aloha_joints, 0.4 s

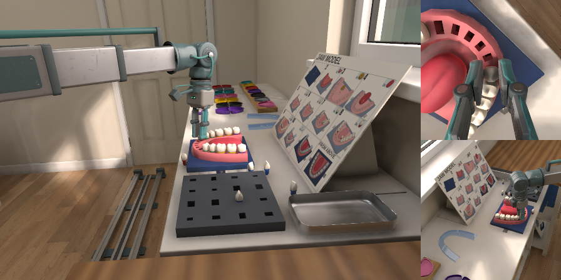R joints 53 89 119 119 -1 -97 -8, 450 -533 61, -10 10 -99, 71 71 -1, 17. Torso joints 610. Base. Camera -336 -573 338, 93 1 -36, -1 -100 -6
[0.919, 1.551, 0.119, 0.119, -0.025, -1.691, -0.135, 0.18, 0.610, 0.000, 0.000, 0.000]

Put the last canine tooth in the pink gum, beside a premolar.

[0.919, 1.564, 0.119, 0.119, -0.025, -1.703, -0.131, 0.32, 0.610, 0.000, 0.000, 0.000]
